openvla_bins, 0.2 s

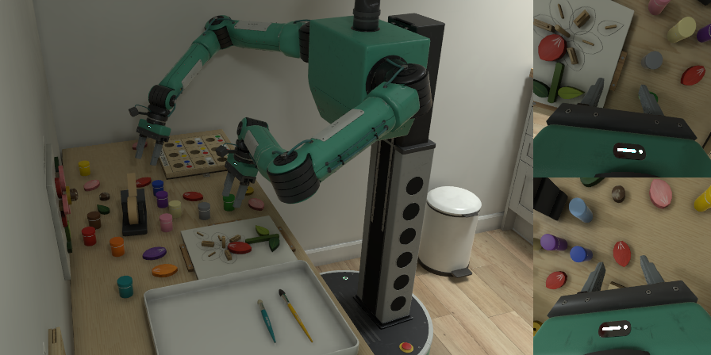R -398 -63 1923, -28 95 13, -77 -31 56, 66. L -102 59 1699, -31 91 29, -47 -41 78, 66. Base. Camera 936, 1 -88 -47

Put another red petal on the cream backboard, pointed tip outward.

128 128 128 128 128 128 152 114 120 143 126 154 141 152 128 128 128
